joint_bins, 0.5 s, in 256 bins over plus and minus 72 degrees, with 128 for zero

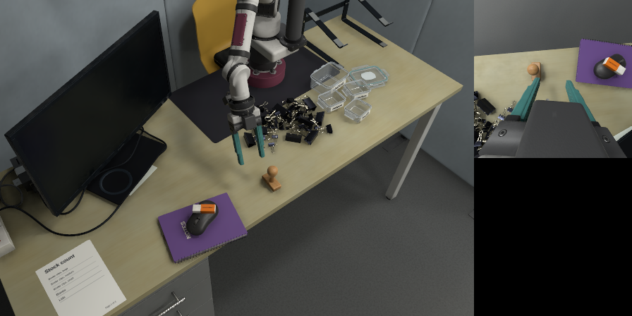R joints -40 37 97 22 34 -73, 345 375 118, 9 40 -91, 98 -19 1, 54. Camera 840 975 1037, -38 -52 -77, -80 60 0

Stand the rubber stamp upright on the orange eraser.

123 126 139 139 121 116 171
